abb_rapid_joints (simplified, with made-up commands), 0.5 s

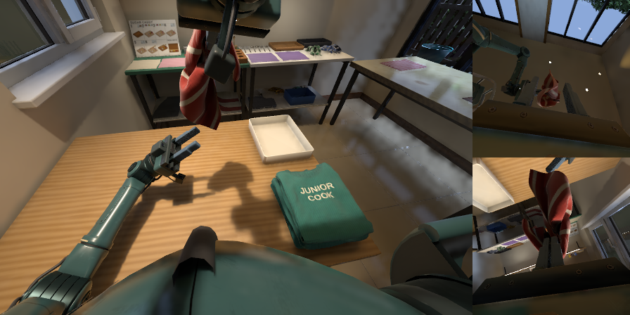R joints 133 30 -91 119 -103 81 -86, 446 -36 1247, 81 14 -56, -7 99 15, 2. L joints 25 18 -27 81 149 -69 -97, 471 35 1027, -1 -84 54, 100 -1 1, 50. Torso joints 387. Base. Head -10 46. Camera 109 -14 1316, 68 -12 -72, -17 -99 0
T_ROB_R: MoveAbsJ [132.8,29.6,-91.1,118.8,-103.0,80.9,-85.6], v10, fine, tool0;
T_ROB_R: g_MoveTo 2.3;
T_ROB_L: MoveAbsJ [25.0,17.7,-26.6,80.7,148.6,-68.8,-97.1], v10, fine, tool0;
T_ROB_L: g_MoveTo 49.6;
Set_torso [387.4];
Set_base [0.0,0.0,0.0];
Set_head [-9.9,46.1];

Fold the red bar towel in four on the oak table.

T_ROB_R: MoveAbsJ [132.8,29.7,-91.1,118.9,-103.0,80.8,-85.6], v10, fine, tool0;
T_ROB_R: g_MoveTo 0.0;
T_ROB_L: MoveAbsJ [24.7,12.2,-24.1,84.0,141.3,-65.3,-92.1], v80, fine, tool0;
T_ROB_L: g_MoveTo 46.5;
Set_base [0.0,-0.1,0.0];
